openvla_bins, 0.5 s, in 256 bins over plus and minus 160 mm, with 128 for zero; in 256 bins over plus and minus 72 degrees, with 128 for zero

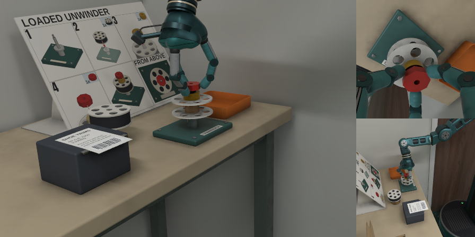R 27 -75 1003, 16 87 47, 47 -49 73, 36, tips 0 -26 153, 23 13 153, -23 13 153. Base. Camera 346, -5 -95 -30

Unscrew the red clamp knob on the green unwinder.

129 128 129 125 71 110 29 128 144 117 107 116 111 149 116 112 128 128 128
